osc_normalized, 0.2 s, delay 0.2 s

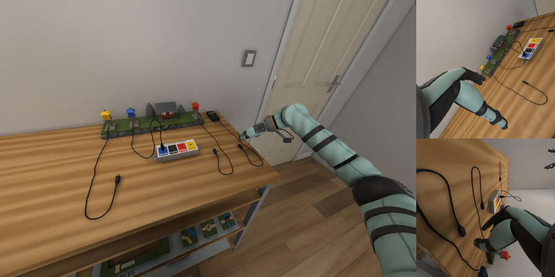R 635 -320 58, 61 9 -78, -12 99 1, 12, tips 13 22 104, 13 57 106, 6 36 62. L 456 270 312, 0 0 -100, -99 16 0, 81, tips 13 10 103, 18 -89 104, 3 -90 105. Base. Camera 209 -25 407, 77 -24 -59, -26 -96 6

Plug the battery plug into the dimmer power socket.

[0.002, -0.002, -0.016, -0.005, -0.001, 0.003, 0.70, 0.000, 0.000, 0.000, 0.000, 0.000, 0.000, 0.000, 0.000, 0.000, 0.000, 0.000, 0.000, 0.000, 0.000, 0.000, -1.00, 0.000, 0.000, 0.000, 0.000, 0.000, 0.000, 0.000, 0.000, 0.000, 0.000, 0.000, 0.000]
